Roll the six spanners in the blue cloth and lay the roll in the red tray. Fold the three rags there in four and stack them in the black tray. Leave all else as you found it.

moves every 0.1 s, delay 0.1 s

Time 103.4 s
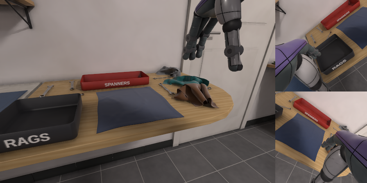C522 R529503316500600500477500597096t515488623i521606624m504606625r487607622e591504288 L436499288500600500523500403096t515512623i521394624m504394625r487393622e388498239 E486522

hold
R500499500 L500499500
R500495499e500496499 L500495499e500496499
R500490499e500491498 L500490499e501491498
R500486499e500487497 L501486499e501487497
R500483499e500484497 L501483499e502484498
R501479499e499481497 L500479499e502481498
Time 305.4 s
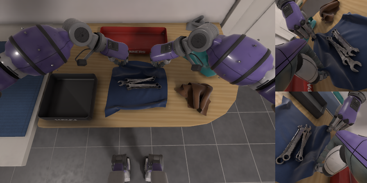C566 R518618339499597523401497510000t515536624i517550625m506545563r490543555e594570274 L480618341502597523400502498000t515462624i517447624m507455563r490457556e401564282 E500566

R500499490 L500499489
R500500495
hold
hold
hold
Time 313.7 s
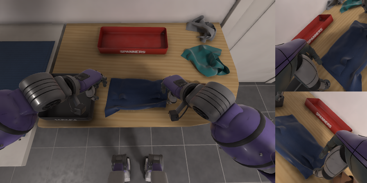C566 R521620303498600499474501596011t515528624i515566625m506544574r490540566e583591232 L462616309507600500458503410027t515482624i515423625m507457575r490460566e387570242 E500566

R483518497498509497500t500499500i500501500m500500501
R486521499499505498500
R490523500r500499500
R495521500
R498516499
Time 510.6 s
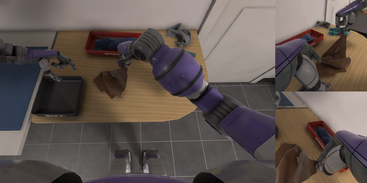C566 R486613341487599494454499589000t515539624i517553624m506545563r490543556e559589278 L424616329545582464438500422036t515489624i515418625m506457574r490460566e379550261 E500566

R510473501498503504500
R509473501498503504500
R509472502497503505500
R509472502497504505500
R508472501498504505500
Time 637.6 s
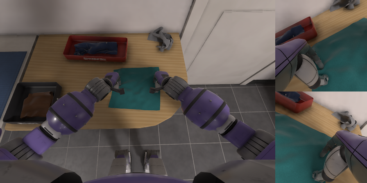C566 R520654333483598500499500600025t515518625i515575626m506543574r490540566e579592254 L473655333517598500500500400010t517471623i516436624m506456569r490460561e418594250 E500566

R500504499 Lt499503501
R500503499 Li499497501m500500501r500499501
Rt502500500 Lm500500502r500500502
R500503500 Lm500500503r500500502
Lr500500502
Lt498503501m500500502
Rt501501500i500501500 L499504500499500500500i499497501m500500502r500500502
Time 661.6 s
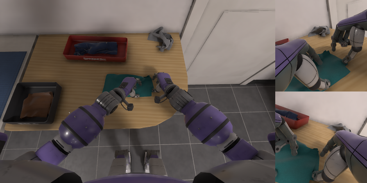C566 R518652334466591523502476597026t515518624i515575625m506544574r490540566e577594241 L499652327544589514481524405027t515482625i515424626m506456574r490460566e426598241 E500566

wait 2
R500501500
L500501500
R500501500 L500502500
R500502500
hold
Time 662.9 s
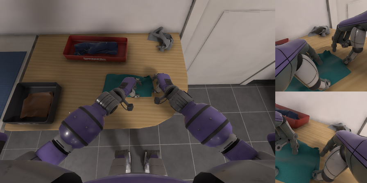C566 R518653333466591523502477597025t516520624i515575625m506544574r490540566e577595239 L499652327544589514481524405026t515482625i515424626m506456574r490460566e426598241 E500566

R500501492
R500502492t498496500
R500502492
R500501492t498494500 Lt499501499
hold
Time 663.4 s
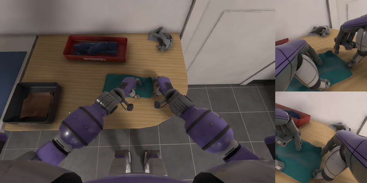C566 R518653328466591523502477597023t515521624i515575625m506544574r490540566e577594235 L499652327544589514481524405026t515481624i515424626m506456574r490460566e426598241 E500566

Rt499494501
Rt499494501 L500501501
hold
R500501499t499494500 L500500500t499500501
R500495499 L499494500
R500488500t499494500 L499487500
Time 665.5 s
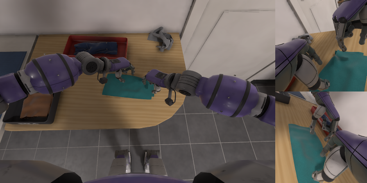C566 R509641324486599505426486566026t515518625i515575625m506544574r490540566e596573271 L485641340522597492422513438027t514482625i515424626m506456574r490460566e404569284 E500566

R482499498503484493500 L496498509502516506500
R481499498503484493500 L498499507502517506500
R480499499503483493500 L499499506502516505500
R480500500503484494500 L501500505503516505500
R480502501504484495500 L501502504504517504500
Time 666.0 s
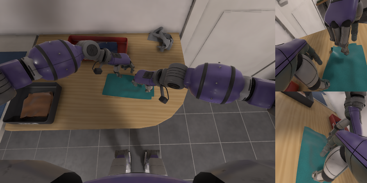C566 R498641324497599510407493537026t515518625i515575625m506544574r490540566e589570284 L483640344509599492406506467027t514482625i515424626m506456574r490460566e409567291 E500566

R480504501504485496500 L502504503504517504500e513498511
R479505501503485496500 L502505503504517504500e514498511
R477506502503485496500 L504506503505518504500e516500510
R477507502504486496500 L505508502504517503500e516502509
R481507502503488497500 L504507501503513503500e514501507
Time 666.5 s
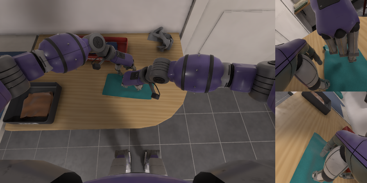C566 R488643325500599516401498513026t515518625i515575625m506544574r490540566e577568294 L485643346502600498400502496027t514482625i515424626m506456574r490460566e417567296 E500566

R486505501502491498500 L503505500502510502500
R492501502502495499500 L502502500502505501500
hold
L500500500500500501500
hold
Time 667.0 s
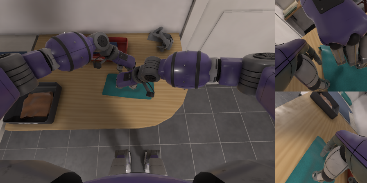C566 R484645326501598518400500504026t515518625i515575625m507544574r490540566e573568297 L485644346500600500400500505027t514482625i515424626m506456574r490460566e420568297 E500566

L500500500
R500501500 L500501499
R500506499499502500500 L500506498499501499500
R500511498499503500500 L501511498499502499500
R501513498500503501500 L501514497498503500500
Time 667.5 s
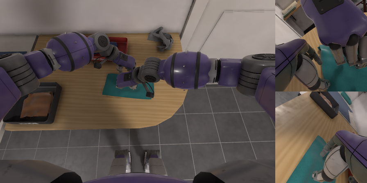C566 R484647326501599517400500507026t515518625i515575625m506544574r490540566e572569296 L486647345501600499400501506027t514482625i515424626m506456574r490460566e422569297 E500566

R501513499500503501500 L501512498498503500500
R500513499500503500500 L502512498499503500500
R499512498500502500500 L502512498499503500500
R500507499 L501508498
R501503499500501500500
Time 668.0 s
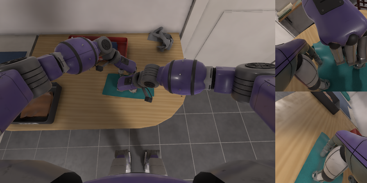C566 R485653325501599517401500511026t515518625i515575625m506544574r490540566e571573294 L486653344501600496401501511027t514482625i515424626m506456574r490460566e428572297 E500566

hold
hold
L500501500
R500502500 L500502500
R500504500 L500503500
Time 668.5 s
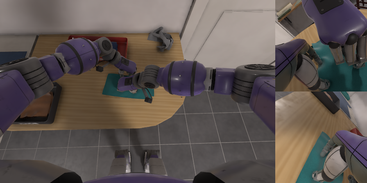C566 R485653325502599517401500511026t515518625i515575625m506544574r490540566e571573293 L486653344500600496401501511027t514482625i515424626m506456574r490460566e428572297 E500566

R500505500 L500504500
R500504500 L500504500
R500505500 L499505500i499500500
Lt501500500
R501505500
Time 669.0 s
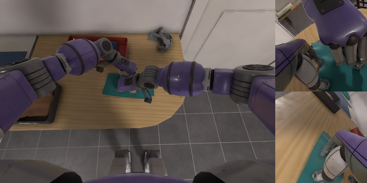C566 R484654325502598517401500512027t514518624i515575625m506544574r490540566e570574294 L486654344501600496401501511026t514482624i515425625m506456574r490460566e429572297 E500566

Rt500502500
Ri501501500
Rt501502500
Rt501503500i501498500 Lt501497500i500502500
Rt501508500i500492500 L499504500t501491500i500508500
R500503500t501512500i500489500 L500503500t501488500i500512500
Rt501512500i500489500 Lt500488500i500512500
Rt501512500i500490500 Lt500494500i500504500
Rt501505500i500495500 Lt501486496i502515496m500500498r500500499
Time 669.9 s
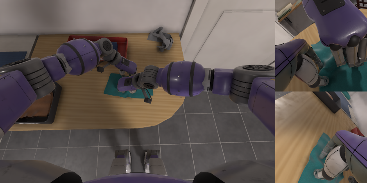C566 R484654325502598517401500512013t513526625i515565625m507544574r490540566e570574294 L487654344501600496401501511011t515472625i515435626m506456574r490460566e428572297 E500566

Rt502502499 Lt503474490i505527489m500500497r500500497
Rt503515495i502485495m500500499r500500499 Lt504468485i507533484m500500497
Rt505528490i505474489m500500497r500500497 Lt503475488i505525487m500500497r500500497
Rt505533486i506469484 L499502500500500500500i504524487m500500497r500500497
Rt504527488i505475487m500500497r500500497 Lt503475488i505525487m500500497r500500497
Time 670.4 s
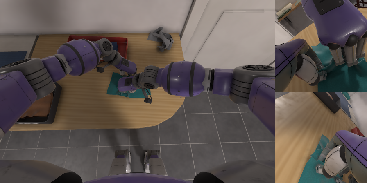C566 R484654325502598517401500511000t514537622i517553623m507544572r490540564e570574293 L486654344501600496401501511000t516461622i517446623m506456570r490460562e429572297 E500566

R500504500i505476486m500500497r500500497 L500503501t503474488i505526487m500500497r500500497
Ri505475487m500500497 L500504501t503476489i505524488m500500497r500499497
Rt504523490i504478489m500500497r500500497 Lt502478490i504522489m500500497r500499497
Rt503519493i503482492m500500497 Lt501482493i503518492m500500497
Rt502514495i502486494m500500497r500501497 L500503500t501486496i503514495m500500497r500499498
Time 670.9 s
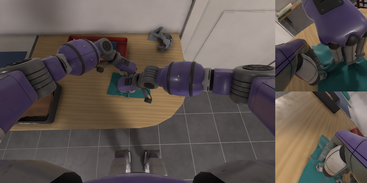C566 R484654325501598517401499511000t515538622i517553624m507544567r490540559e570574294 L486654344501600496401501511000t517462622i518446624m507456565r490459557e429572297 E500566

Rt502510497i501490496m500500497 Lt500489497i501511496m500499498
Rt502506499i501493498m500500497r500501498 Lt500491497i499508497r500499499
R500504499t502504500i501496499m500501498r500501499 Lt500493498i499505498r500499499
Rt501503500i500497499r500502499 L500504500t500496499i499503499r500499500
Rt501501500i500498500m500500501r500501501 Lt500497499i499501500m500500501r500500501
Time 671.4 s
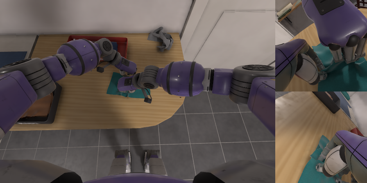C566 R484654325501598517401499511000t514537623i516555625m507545563r490543556e570574294 L487654344501600496401501511000t515463623i517447624m507455563r490457556e429572297 E500566

Rt501500500i500499500m500499503r500500502 Lt500498500i499499501m500501503r500501503
Rt501499500i500499500m500499504r500499503 Lt500499500m500501504r500501503
R500505500m500499504r500499504 L500503500t500500501i500498501m500501504r500501504
Rt501499501i500501500m500500504 Lm500500504r500501503
R500504500r500499503 Lr500501503
Rt501499501m499500503r500499502 Li499498501m500500503
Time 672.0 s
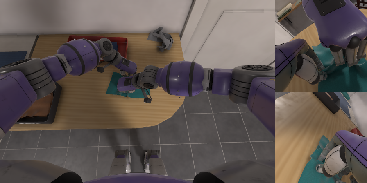C566 R484654325501598517401499511000t514536624i516555625m507544570r490541562e570574294 L487654344501600496401501511000t515463624i517446624m507456569r490459562e429572297 E500566

Rr500499502 Lr500500502
Lr500500502
Rm500500501r500500501 Lm500500501
Rr500500501
Rt501500500i500499500m500500501 Lt500498499i500501500m500500501r500500501
Rt502505499i501494499m500500499 L500503500t501492497i501505498r500500499
R501503499t502511497i502488496m500500497r500500497 Lt501487496i502511496m500500497r500500497
Rt503515495i503485494 L500502501t502483494i503514494
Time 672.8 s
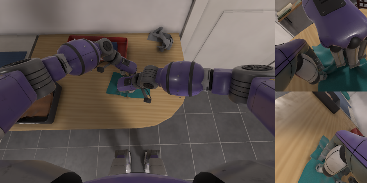C566 R484654325501598517401499511000t514536624i517554625m506544571r490540563e570574294 L487654344501600496401501511000t515463624i517447624m507456571r490459563e429572297 E500566

R500503499t503516495m500500497r500500497 Lm500500497r500500497
Rm500500497r500500497 L500502500m500500497r500500497
R500503499i501486494m500500497 Lm500500497
Rm500500497r500501497 Lm500500497r500499497
Rm500500497 Lm500500497
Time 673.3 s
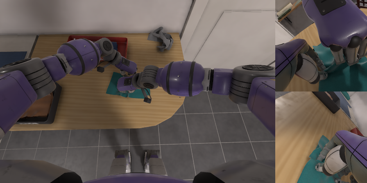C566 R484654325502598517401500512000t515537624i519553625m506544566r490541558e570574294 L487654344501600496401501511000t517463624i519448625m507456566r490459558e429572297 E500566

R500503499i501485494r500501498
Rm500501498r500501499 Lm500499498r500499499
R500502499r500501499
R500499499499500500500t502516494r500501499 L500498499r500499499
R500494499499501500500 L500493499500501500500
R500487499499502500500 L500486500500502500500
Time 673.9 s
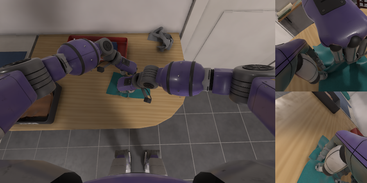C566 R484653325502599517401500512000t515537624i519552625m506545563r490543556e570573293 L487653344501600496401501511000t517463624i519448625m507455563r490457556e428572297 E500566

R500481500499503500500 L500481501500503501500
R500479500 L500479500500503501500
R499479499499501500500 L500479499
R499479499 L499479499
R499478499 L499479499
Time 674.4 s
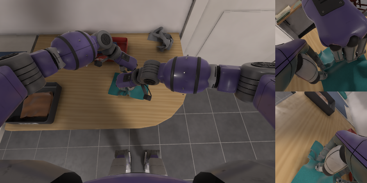C566 R484643325502599515401500515000t515537624i519552625m506545563r490543556e574571294 L487643344500600497401500515000t517463624i519448625m507455563r490457556e422567298 E500566

R499478498 L499478499
R498478498500499500500 L498478498
R498481497 L498481497499499500500e488490501
R498482497499498500500 L497482497e488489501
R496483496499497500500 L495483496500497500500
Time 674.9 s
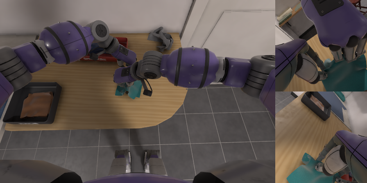C566 R483631324502599515401500514000t515537624i519552625m506545563r490543556e576567296 L486631343499600497401500514000t517463624i519448625m507455563r490457556e416562299 E500566

R494484494500496500500 L491484495500496500500
R491485491500496500500 L488485492499496499500
R489486490500495500500 L485486490499496499500
R487488489500495500500 L484489489500495500500
R486491488500496500500 L483491489500495500500
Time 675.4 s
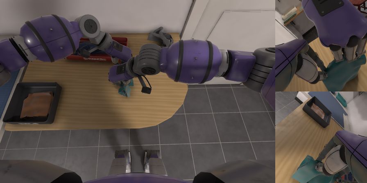C566 R479624320501599515400500506000t515537624i519552625m506545563r490543556e574564299 L480623339500600497400500507000t517463624i519448625m507455563r490457556e405558294 E500566

R485495488499497500500 L483495489
R486498489499497500500 L483498489500498500500
R485500489 L483500489500498500500
R485501488e487504502 L483501488
R484501488500499500500 L483501488
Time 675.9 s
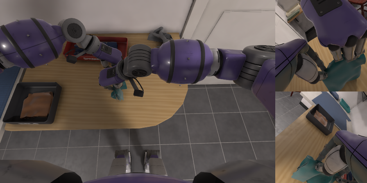C566 R470622313500599515400500502000t515537624i519552625m506545563r490543556e568566301 L470622333500600497400500501000t516463624i519448625m507455563r490457556e396556287 E500566

R483501488 L483501488499499500500
R482502487 L483502488
R483502488 L483503488
R486502490 L485502490
R489502492 L489502492
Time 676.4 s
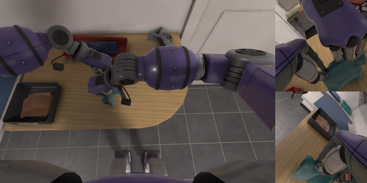C566 R462623307500599515400500501000t515537624i519552625m506545563r490543556e560569301 L461622327500600496400500500000t516463624i519448625m507455563r490457556e389554280 E500566

R494501496 L495501496500500500500
R498501498500499500500 L498501499
hold
R500500500
hold
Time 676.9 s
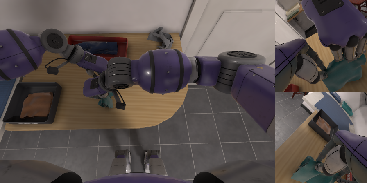C566 R460623306500599515400500500000t515537624i519552625m506545563r490543556e558570300 L460623326500600496400500500000t516463624i519448625m507455563r490457556e388554279 E500566

hold
hold
hold
hold
B500503500
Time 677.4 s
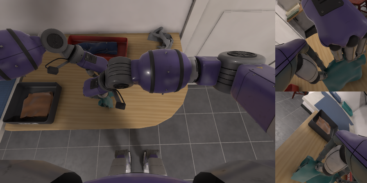C566 R460623306500599515400500500000t515537624i519552625m506545563r490543556e558570301 L460623326500600496400500500000t516463624i519448625m507455563r490457556e388554279 E500566

B499507500
B498513500
B498518500
B497523500
B497526500
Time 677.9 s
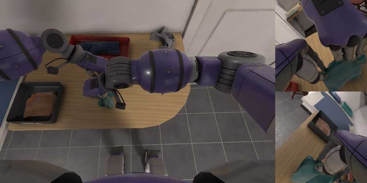C566 R460623306500599515400500500000t515537624i519552625m506545563r490543556e557570300 L460623326500600496400500500000t516463624i519448625m507455563r490457556e387554279 E500566

B496530501
B496532501
B495535500
R500500500 B495537500
B495538500
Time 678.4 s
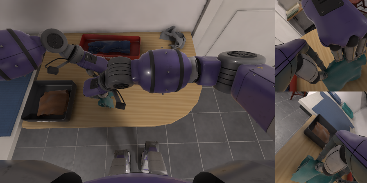C566 R460623306500599515400500500000t515537624i519552625m506545563r490543556e558570300 L460623326500600496400500500000t516463624i519448625m507455563r490457556e388554279 E500566

B496537501
B496538501
B495537500
B495535500
B496532500
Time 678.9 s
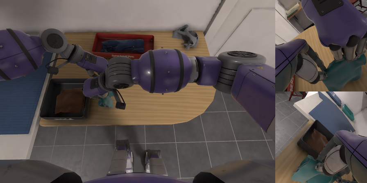C566 R460623306500599515400500500000t515537624i519552625m506545563r490543556e557570300 L460623326500600496400500500000t516463624i519448625m507455563r490457556e387554278 E500566

B497529501
B497526500
B497522500
B498517500
B498512500
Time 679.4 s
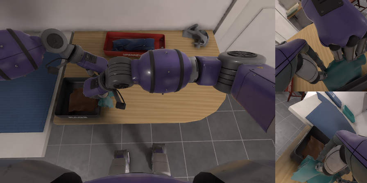C566 R460623306500599515400500500000t515537624i519552625m506545563r490543556e558570300 L460623326500600496400500500000t516463624i519448625m507455563r490457556e388554279 E500566

B499507500
hold
hold
hold
hold
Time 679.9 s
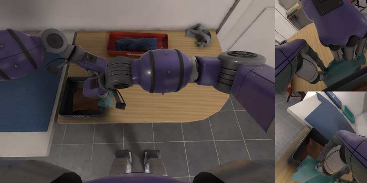C566 R460623306500599515400500500000t515537624i519552625m506545563r490543556e558570300 L460623326500600496400500500000t516463624i519448625m507455563r490457556e388554279 E500566

hold
hold
hold
hold
R497501500 L496501500
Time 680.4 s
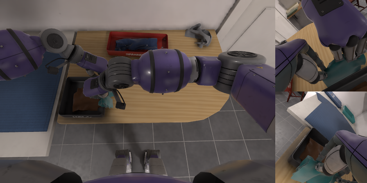C566 R460623306500599515400500500000t515537624i519552625m506545563r490543556e558570300 L460623326500600496400500500000t516463624i519448625m507455563r490457556e388554279 E500566

R492503500 L492503500
R487504501 L488505501
R484505501 L485506501
R483506501 L483506501
R483506501501500500500 L482506501
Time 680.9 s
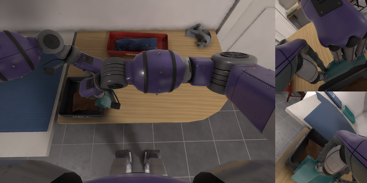C566 R454625307500599515400500500000t515537624i519552625m506545563r490543556e552571300 L454625326500600496400500500000t516463624i519448625m507455563r490457556e387553276 E500566

R483506501 L483507501
R483507501 L483507501
R483507501 L483507501
R483507501 L483507501
R483506500 L483507500
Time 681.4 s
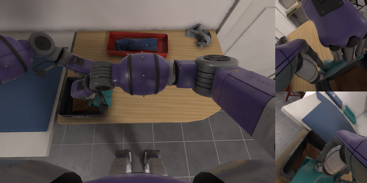C566 R445629307500599515400500500000t515537624i519552625m506545563r490543556e542573300 L445629327500600497400500500000t516463624i519448625m507455563r490457556e385553274 E500566

R483506500 L483507500
R483507500 L482507501
R483507500 L483507500
R483508500 L483508500
R484508500 L485509500
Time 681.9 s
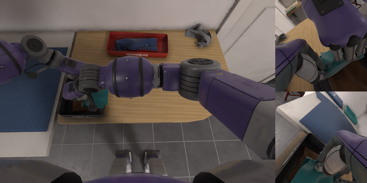C566 R436632307500599515400500500000t515537624i519552625m506545563r490543556e533574297 L436632326500600496400500500000t516463624i519448625m507455563r490457556e384554271 E500566

R486510500 L486510500
R487511500e485508488 L487511500
R487513500e485509487 L487513500
R488514500 L488514501
R490515501 L489515501
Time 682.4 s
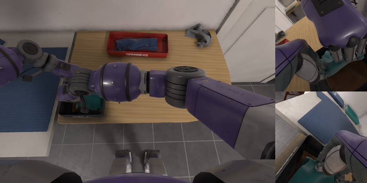C566 R428639308500599515400500500000t515537624i519552625m506545563r490543556e525576293 L428639327500600496400500500000t516463624i519448625m507455563r490457556e385556271 E500566

R490515500 L490515501
R491515500 L492516500
R493515500 L493516500e505504504
R495513500 L495514500
R497510500 L496509501
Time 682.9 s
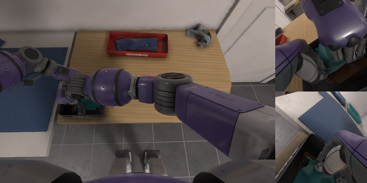C566 R424647308500599515400500500000t515537624i519552625m506545563r490543556e518577289 L424647327500600496400501500000t516463624i519448625m507455563r490457556e388559273 E500566

R498505500 L498505500
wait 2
R500500500
hold
R499500500t501508497i499494497m500500502r500499502 L499500500t500491497i499507497m500500502r500501502
R498500500t500493500i497510500m500500506r500499505 L498500500t499504499i497492500m500501507r500501505
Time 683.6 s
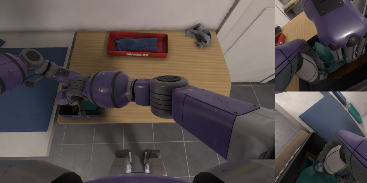C566 R424648308500599516400500500000t515537624i519553625m506545563r490543556e517577288 L424648327500600496400500500000t516463624i519448625m507455563r490457556e388560273 E500566

R497499500t500484501i496520501m500497509r500500507 L497500501t499514500i497482501m500500508r500502509
R497499500t500482501i497522501m500499505r500500507 L497500501t500516501i497481501r500502508
R497499501i498513500m500500502r500499505 L498499500t500511501i498488501m499500505
Rt500495500i500504500m500500502r500498503 L498499500i499497500
R498498501m500500502 L497498500m500500502
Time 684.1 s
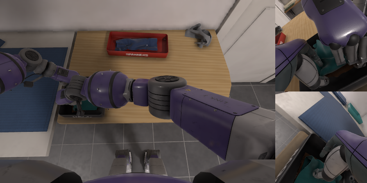C566 R422648308500599516400500500025t515519624i515575625m506543571r490541566e515577288 L422648327500600496400500500021t515478625i515428626m506456574r490460566e388560273 E500566

R497495500m500500502 L497495500m500500501
R498489499m500501502 L498489500
R500483499 L500483500
R502476500 L500476501
R503471499 L501471502500499500500
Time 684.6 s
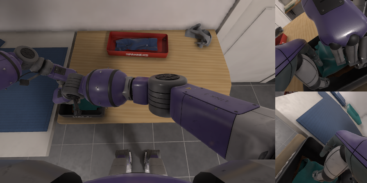C566 R422642308500599516400500500025t515519624i515575626m506544574r490540566e517576290 L422642327500600497400500500021t515478625i515429625m506456574r490460566e385556271 E500566

R507472499499503500500 L503470503499497500500
R515475500497506500500 L506471504497494500500
R524479499496507500500 L510474506496493500500
R532481499497508500500e533502510 L514477507497493500500
R536485499497508500500 L516481507497493500500
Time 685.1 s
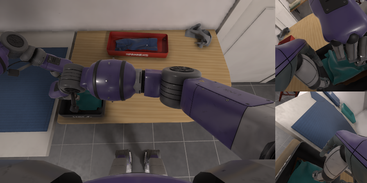C566 R430629307500599512400499508025t515519624i515575626m506544574r490540566e530576295 L425627329500600493400500492021t515478625i515429625m506456574r490460566e382550270 E500566

R535489500497508500500 L515486506497493500500
R534493501497510500500 L514490505497493499500
R533496502497512500500 L513493504497493499500
R533497504497514500500 L513495504497492499500
R533497507498514500500 L513497504498492499500
